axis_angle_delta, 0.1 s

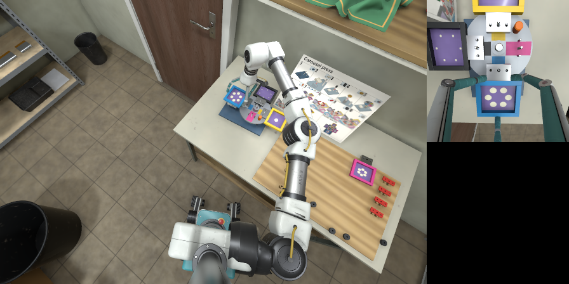R 733 -59 104, -4 3 -100, -61 79 4, 97, tips 0 -35 200, 33 20 200, -79 45 199. Base. Camera 137 4 960, 35 6 -93, 16 -99 0

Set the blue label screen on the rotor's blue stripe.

position: -0.1 0.0 -0.5; rotation: -0.86 -0.52 -0.02 0.1; gripper: 8.2; thumb: 0.0 1.6 -0.4; index: -1.4 -1.4 -0.4; middle: 1.7 -1.3 0.4
base: 0.0 0.0 0.0
